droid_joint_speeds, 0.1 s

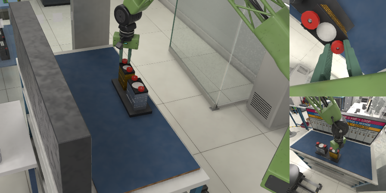R joints 6 52 94 0 34 -124, 926 -90 135, 0 0 -100, 88 48 0, 25. Torso joints 813. Base. Camera 181 993 973, 39 -68 -62, -83 -56 9

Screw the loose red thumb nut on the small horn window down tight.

[0.00, 0.00, -0.01, -0.01, 0.01, 1.53, 1.00, 0.000, 0.000, 0.000, 0.00]
